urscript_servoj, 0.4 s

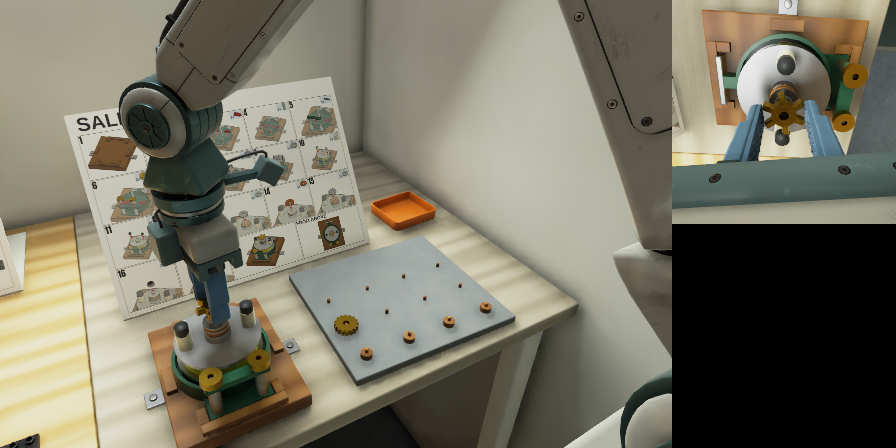R joints 3 31 33 113 -25 44 -52, 485 181 903, 0 -1 -100, -99 -12 0, 37. Torso joints 499. Base. Camera 53 256 1268, 74 -41 -53, -49 -87 -1
servoj([0.0534, 0.5425, 0.5767, 1.9636, -0.4281, 0.7620, -0.9158])
rq_move(170)
set_torso([0.499])
set_base([0.000, 0.000, 0.0000])

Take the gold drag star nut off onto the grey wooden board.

servoj([0.2213, 0.6143, 0.8042, 1.9614, -0.5987, 0.8263, -1.7070])
rq_move(193)
set_base([0.000, 0.000, -0.0005])
